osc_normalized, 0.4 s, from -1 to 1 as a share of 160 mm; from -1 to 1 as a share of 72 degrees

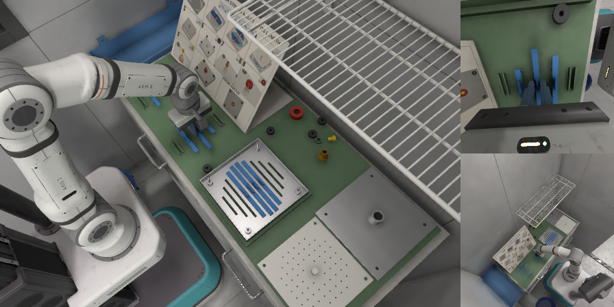R 428 74 38, 0 1 -100, -100 0 0, 12. Base. Camera 262 -434 868, 21 41 -89, 80 -60 -9

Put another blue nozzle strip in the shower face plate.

[0.000, 0.000, 0.000, 0.000, 0.000, 0.000, 1.00, 0.000, 0.000, 0.000]
